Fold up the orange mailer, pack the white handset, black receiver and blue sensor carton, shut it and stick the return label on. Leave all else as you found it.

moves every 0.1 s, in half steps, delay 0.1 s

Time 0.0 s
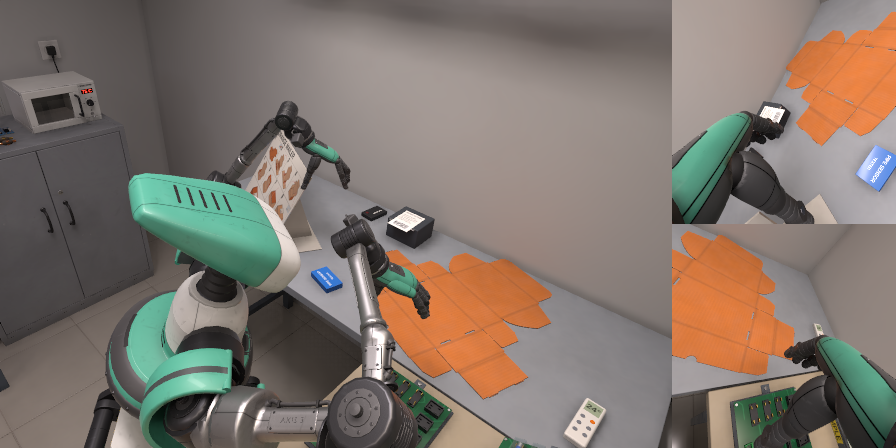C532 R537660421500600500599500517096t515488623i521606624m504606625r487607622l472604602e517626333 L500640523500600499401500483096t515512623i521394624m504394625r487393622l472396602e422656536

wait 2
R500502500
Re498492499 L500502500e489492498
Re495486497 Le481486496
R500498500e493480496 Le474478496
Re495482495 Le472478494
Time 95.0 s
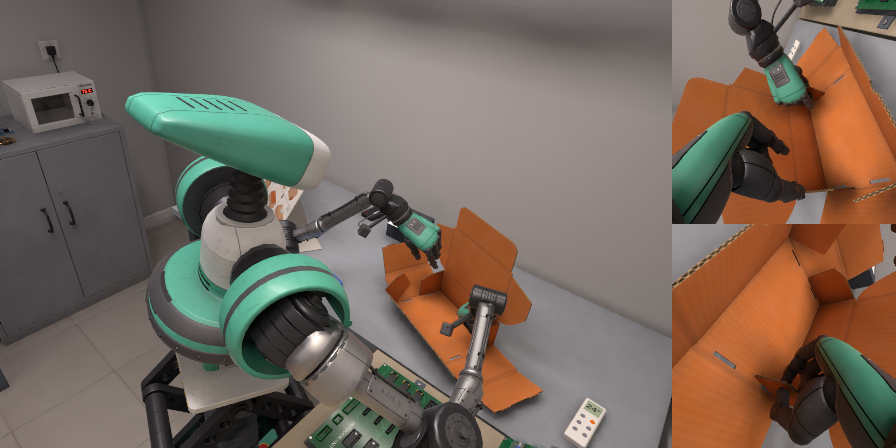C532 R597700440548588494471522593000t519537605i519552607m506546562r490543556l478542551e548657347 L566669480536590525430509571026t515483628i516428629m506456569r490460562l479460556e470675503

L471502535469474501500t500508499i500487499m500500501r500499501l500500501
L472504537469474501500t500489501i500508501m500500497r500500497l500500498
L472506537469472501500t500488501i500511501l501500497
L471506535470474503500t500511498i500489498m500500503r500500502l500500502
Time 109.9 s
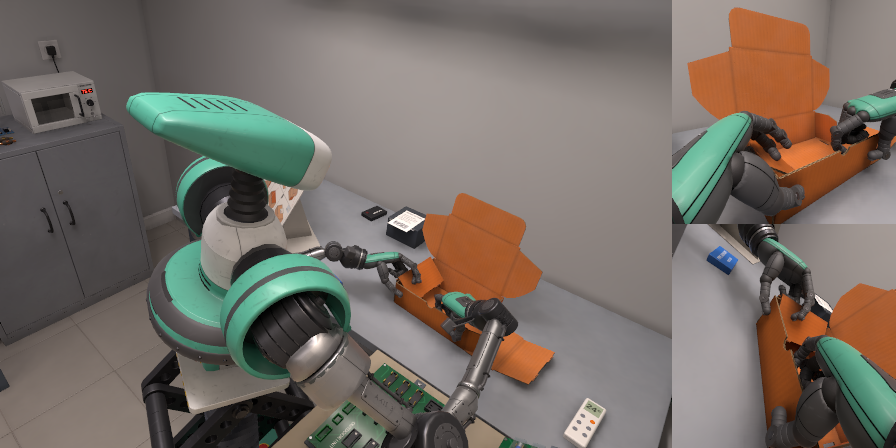C532 R575698451495597524469476592028t515517607i516577608m506543574r490540566l479539559e544663349 L557691478563562453422545455044t516485624i524423626m503431623r490460567l479460559e427690477

R482498502t501500500 Lt499498500m501497501r499500499
R533490492500502500500 Lm501497501
R572474483500506500500 Lt500496500m501496501
R583450470500518500500 Lm501497501
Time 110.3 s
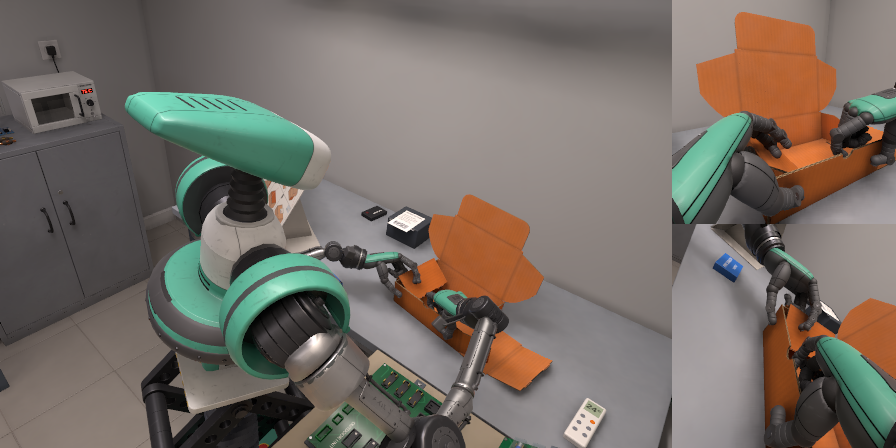C532 R574697451495597524468476592028t516517607i516577608m506544574r490540566l479539559e543664348 L557691478563562453422544455045t515484624i524423626m504426624r490460566l479460559e427690477

R571436461500528500500 Lt500499500m502498501
R558448441500524500500 Lt500501500m502499501
R554472424500514500500 Lt500501500m501499500r501500500
R553494410
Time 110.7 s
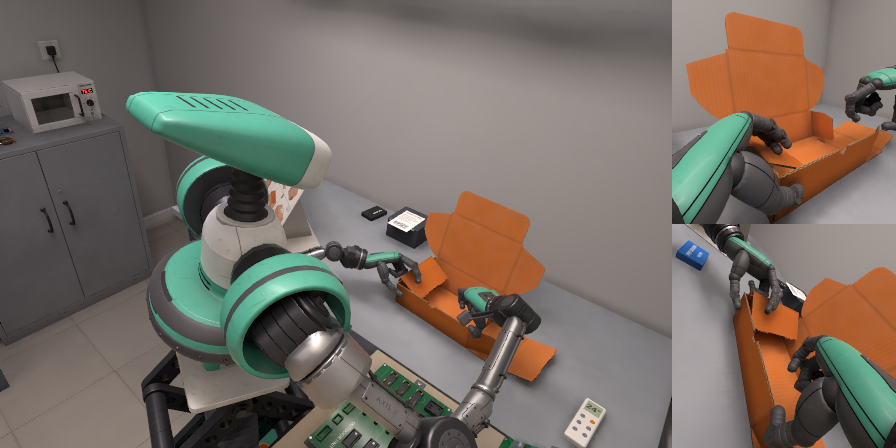C532 R588687441499597524482476595028t516517607i516577608m506543574r490540566l479539559e545659344 L557691478563562453422545455046t515483625i524423626m507422626r490460566l479460559e427690477

R554502405
R553508403
R552514406e495482470 Lm500502500
R551532412500498500500 Lm499502500
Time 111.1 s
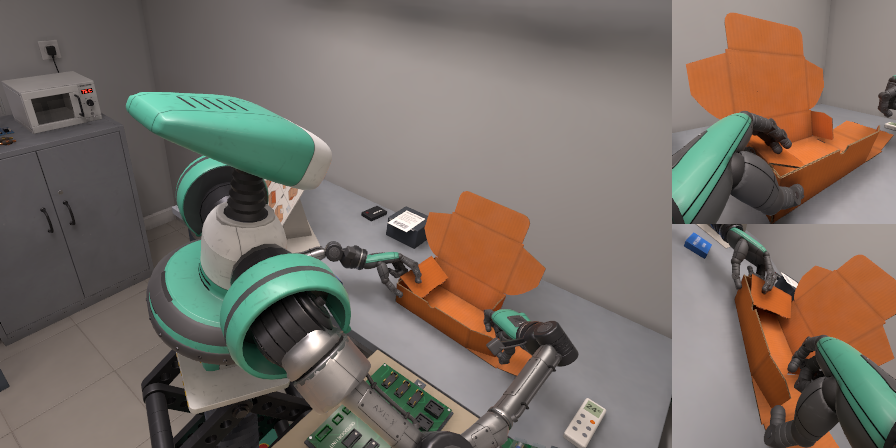C532 R599687423499597525484475596028t516517607i516577608m506543574r490540566l479539559e544656336 L557691478563562453422544455047t515484624i524423626m507422625r491460566l479460559e427690477

R549548419500496500500
R548558423500496500500
R545556428498496500500
R530536452
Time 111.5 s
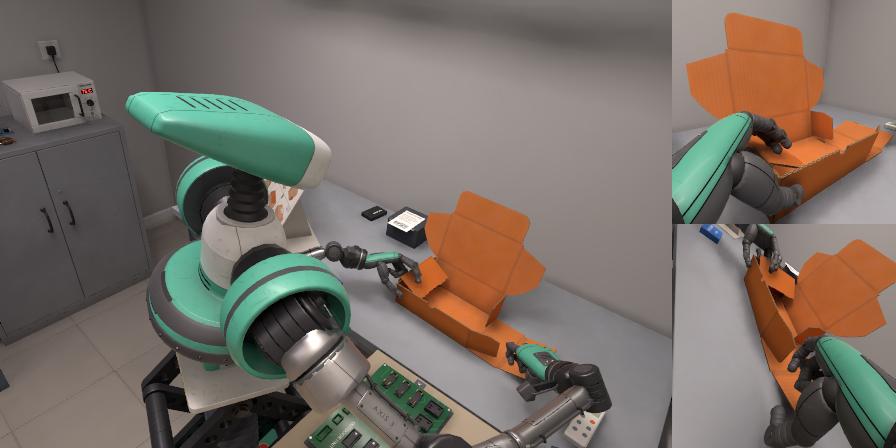C532 R608696406498597525482475595028t516517607i516577608m506543574r490540566l479539559e543655335 L557691478563562453422545455047t515484624i524423626m507422625r491460566l479460559e427690477

R512514481
Lm499502500
hold
Lm499503499
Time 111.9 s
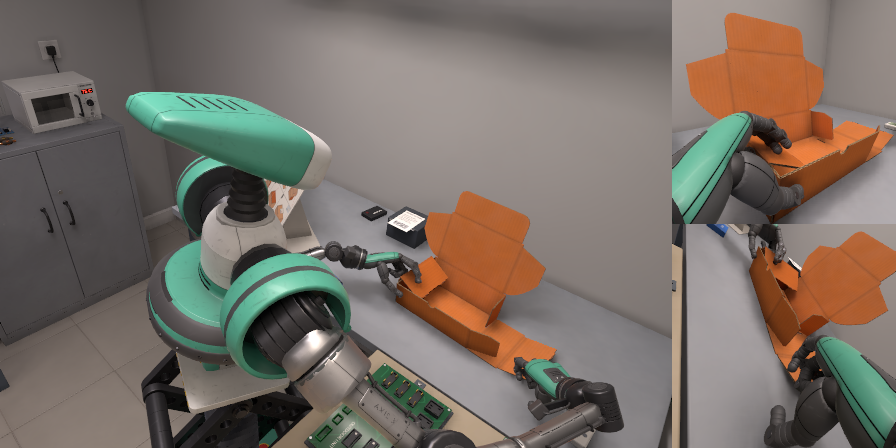C532 R611699402498597525481475595028t516517607i516577608m506543574r490540566l479539559e544655336 L557691478563562453422545455047t515484624i524423626m507422626r491460566l479460559e427690477

R501496512499492496500t500506500i500495500
R503486532496478491500
R503478549494468485500i501495500
R503474555494464483500i500495500
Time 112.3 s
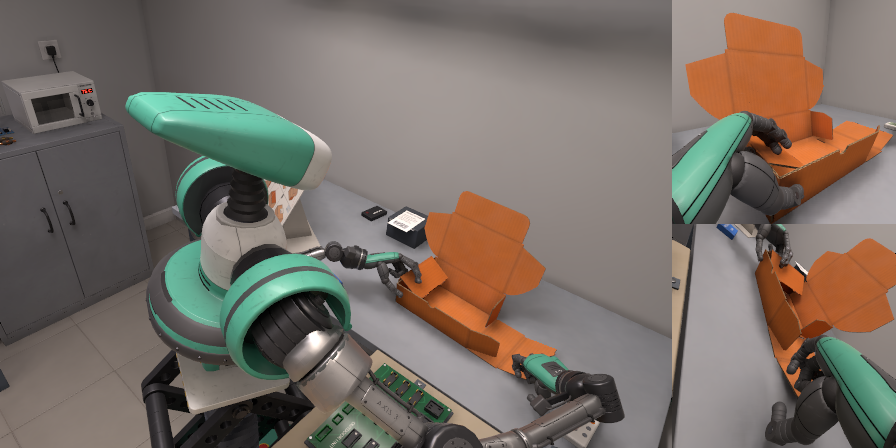C532 R612698405500597523471478593021t516522607i517572608m506543574r490540566l479539559e546654339 L557691478563562453422545455046t515484624i524423626m506422625r491460566l479460559e427690477

R501476555494464483500i500497500
R503474555494464485500i500498500
R502476553492464485500t501501499i501496499m500500499
R502476553492464485500i500499500m500501500
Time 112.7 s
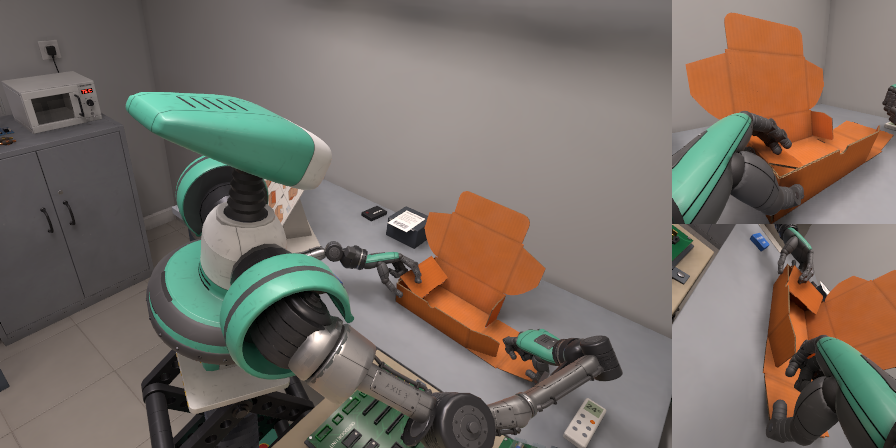C532 R612693416505598520447486584018t516523607i517569608m506543574r490540566l479539559e552651350 L557691478563562453422545455046t515484624i524423626m506422625r491460566l479460559e427690477

R499476558494468483500t500503499i500497499m500500499
R499476564493474481500t500502500i500502500m500500501
R497478577495484479500 Lm500503500
R495478592495498477500
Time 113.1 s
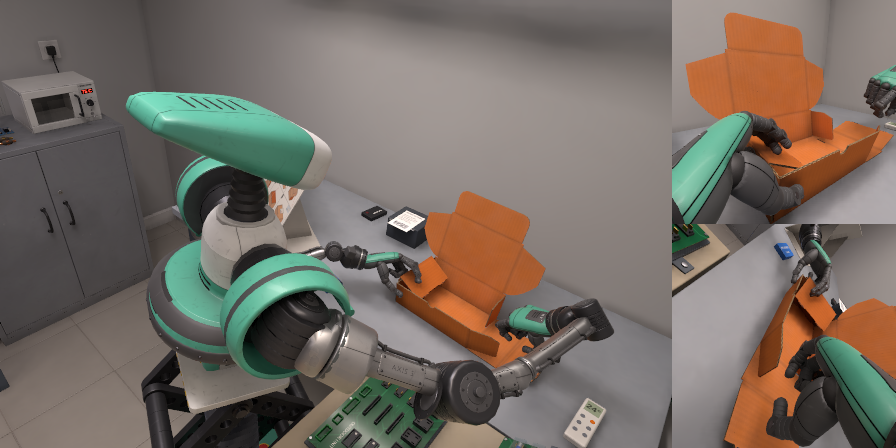C532 R613689428513598517430497571015t517526606i517567607m506544574r490540566l479539559e556646361 L557691478563562453422545455046t515484624i524423626m506422625r491460566l479460559e427690477

R491478603496508474500e502498526
R490478607498514472500e502496526 Lm499503500
R489496601497514470500
R487522593497516468500
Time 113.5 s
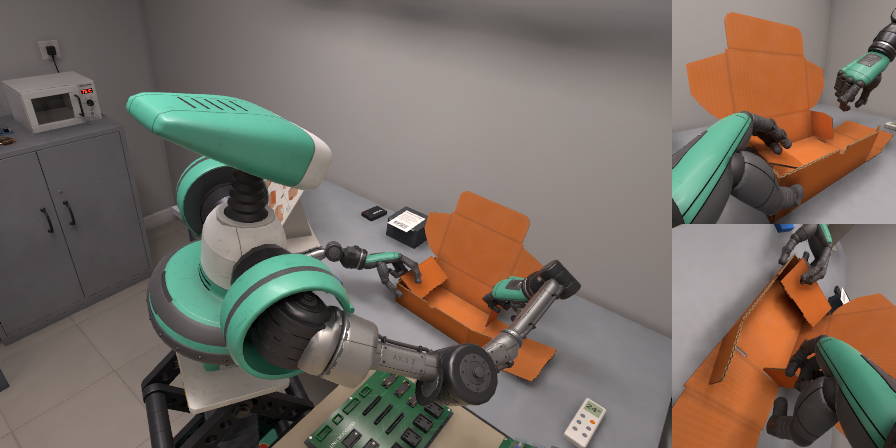C532 R612685448531594513434511574015t517526606i517569607m506544575r490540566l479539559e557645368 L557691478563562453422544455046t515484624i524423626m506423625r491460566l479460559e427690477

R489542568496514474500t500505500i500496500
R497546538499508486500
R505542513i500496500
R507540504i500495500
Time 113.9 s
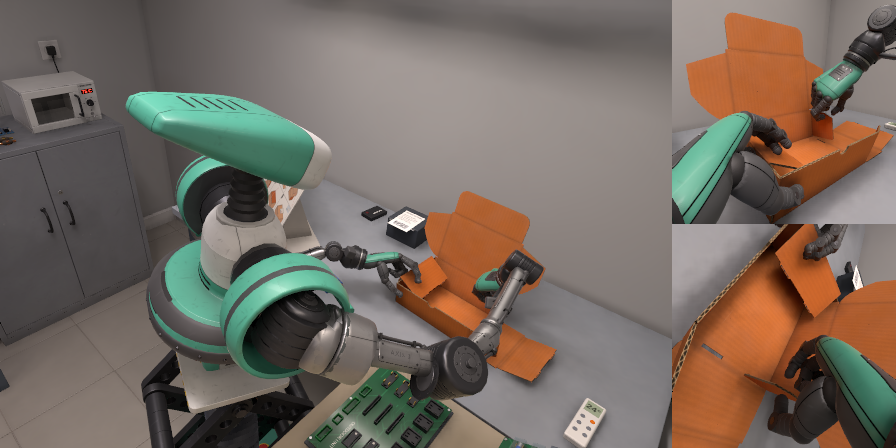C532 R611692459545589508442522578010t517530606i517566607m506544575r490540566l479539559e555648374 L557691478563562453422545455046t515484624i524423626m506423626r491460566l479460559e427690477

R505530503
R500516502t500501500
R500504500i500500501
Rt501502499i501496499m500500499
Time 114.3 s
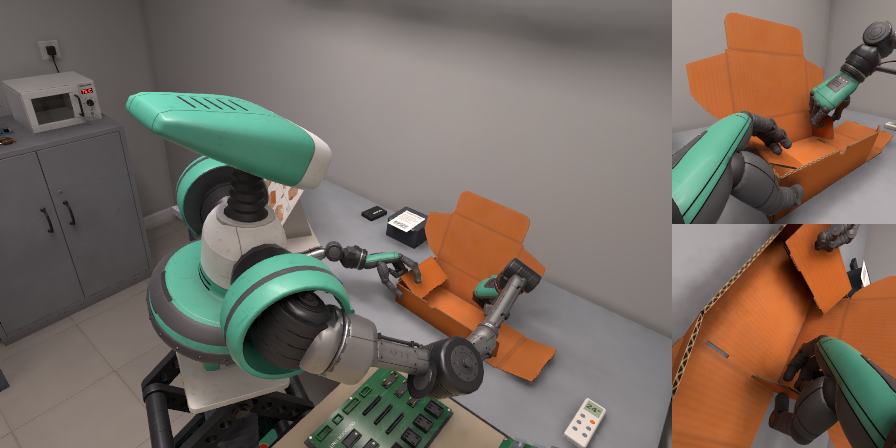C532 R612697460545589508442522578006t517531606i518562608m506544575r490540566l479539559e554649376 L557691478563562453422545455046t515484624i524423626m506423626r491460566l479460559e427690477

Rt501500500i500498500
Rt500504500i500495500 Lm500503499
Ri500496501
Rt500504500i501495500m500500501
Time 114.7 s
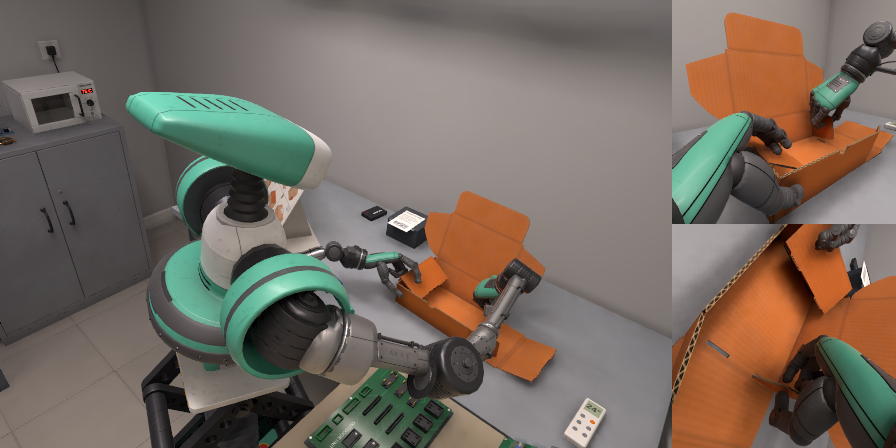C532 R612697460545589509442522578003t518533606i518559608m506543574r490540566l479539559e554650375 L557691478563562453422545455046t515484624i524423626m506423625r491460566l479460559e427690477

Rt500503500i501495500
Rt500497500i501495499
Rt500501498i500497498m500500499
Rt501507496i501493495m500500497r500501498l500500498 Lm500502500
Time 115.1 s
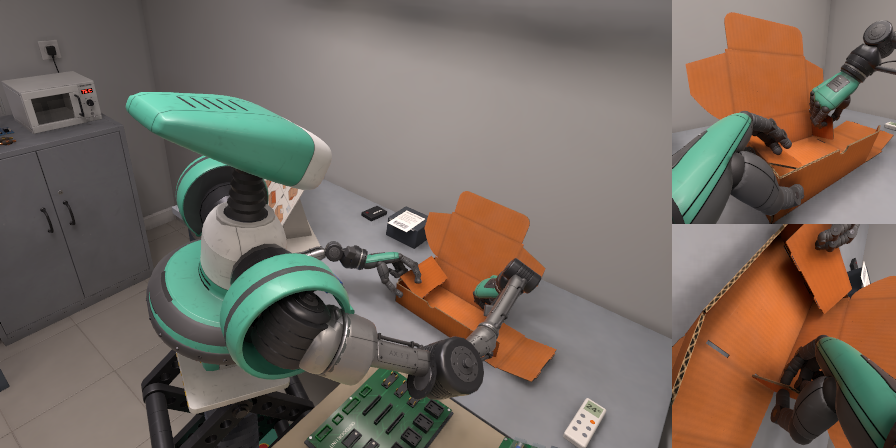C532 R612697460545589509442522578000t517534606i519553608m506543574r490540566l479539559e554650375 L557691478563562453422544455046t515484624i524423626m506423625r491460566l479460559e427690477

Rt502514493i502489492r500500497l501500497
Rt502514493i503489492m500500497
R498504499t502515492i503487491m500500497r500500497l501501497
R493512496i503487492m500500497r500500497
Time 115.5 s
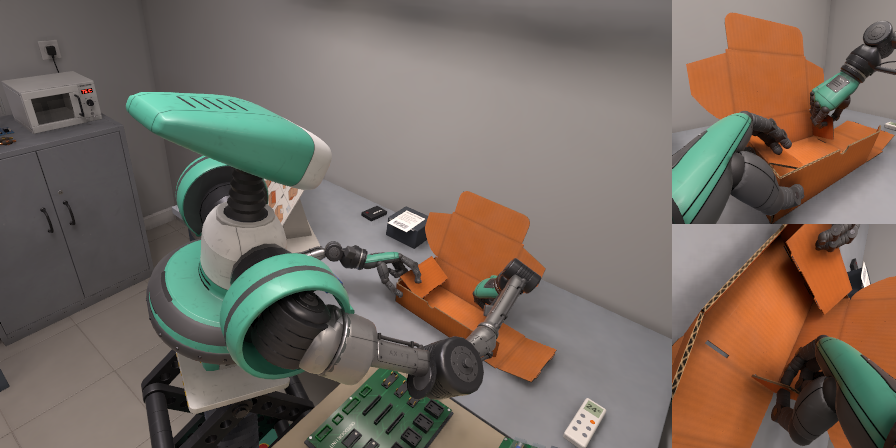C532 R612697460545589509442522578000t518537605i519553607m506544571r490540563l479539557e554650375 L557691478563562453422544455046t515484624i524423626m507422625r491460566l479460559e427690477

R490520492498502499500m500500497l500500498 Lm499503499
R489526488m500500497r500501497l500500498
R492526485498504499500m500500497l500500498
R493520479498508500500
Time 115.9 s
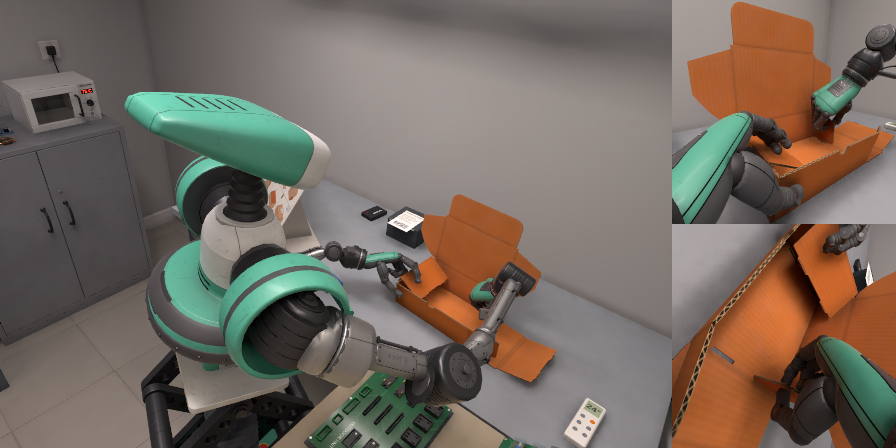C532 R610699459546588508442523579000t518537605i519552606m507545568r490540560l479540554e554651373 L557691478563562453422545455046t515484624i524423626m506422625r491460566l479460559e427690477

R492512473498514500500m500500497r500501498l500501498
R485512462498518500500
R482512459498520500500
R482512457499522502500m500500497r500501498l500501499
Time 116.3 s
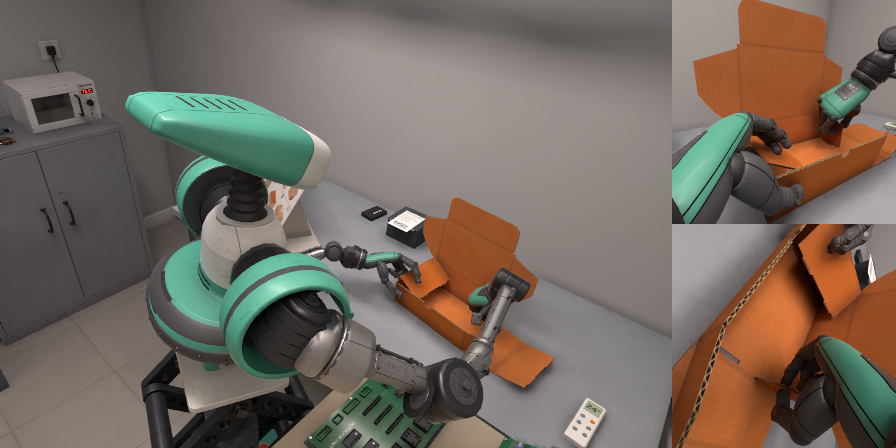C532 R607700454547588504450523583000t517536606i519552606m506546566r490542557l478541552e553654367 L557691478563562453422545455046t515484624i524423626m506423625r491460566l479460559e427690477

R480510457499522502500 Lm499503500
R478510458499522502500
R476510460498520500500
R478510466498518500500
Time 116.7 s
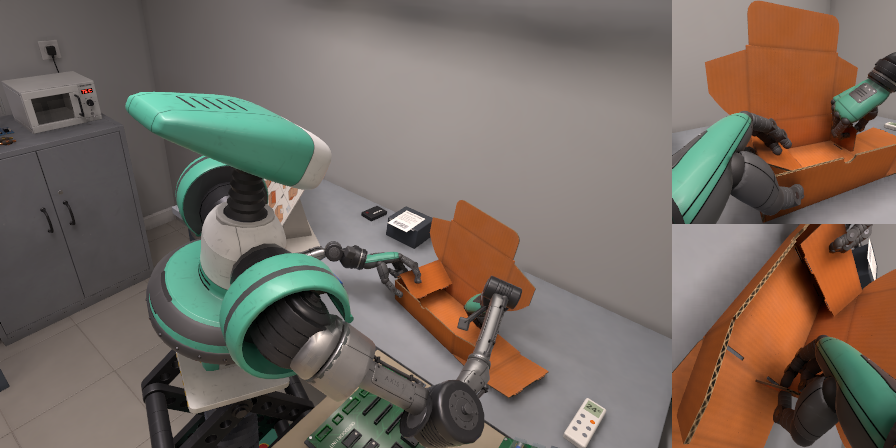C532 R603700446547588497462523590000t515536606i519552606m507546563r490542556l478542551e551656357 L557691478563562453422545455046t515484624i524423626m506423625r491460566l479460559e427690477

R481510472498516500500
R487510478499512502500 Lr499500500
R492510485499508502500 Lm499501500
R498510490
